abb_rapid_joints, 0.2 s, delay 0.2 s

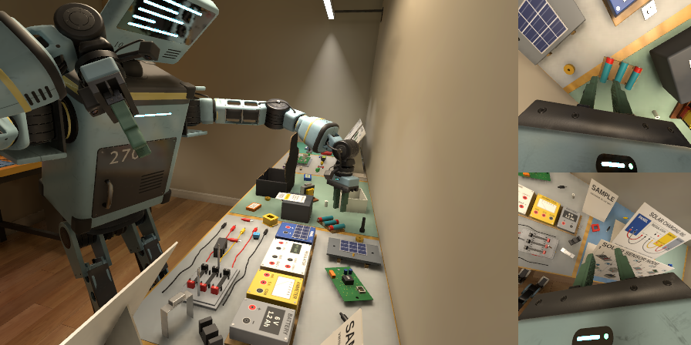R joints 106 53 -50 127 -107 107 11, 466 -250 405, 62 1 -79, 62 -61 49, 36. L joints 112 48 -115 61 -76 69 -110, 586 458 98, 3 -1 -100, -87 49 -3, 26. Torso joints 462. Base. Camera 870 -529 505, -52 81 -29, 83 55 5
T_ROB_R: MoveAbsJ [105.7,52.8,-49.9,127.5,-106.8,107.2,11.0], vmax, fine, tool0;
T_ROB_R: g_MoveTo 35.8;
T_ROB_L: MoveAbsJ [112.3,48.2,-115.0,60.6,-76.1,69.4,-110.0], vmax, fine, tool0;
T_ROB_L: g_MoveTo 26.1;
Set_torso [461.7];
Set_base [0.0,0.0,0.0];

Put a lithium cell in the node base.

T_ROB_L: MoveAbsJ [108.6,44.8,-116.4,54.6,-73.8,67.5,-115.5], vmax, fine, tool0;
Set_base [-0.2,0.2,0.0];
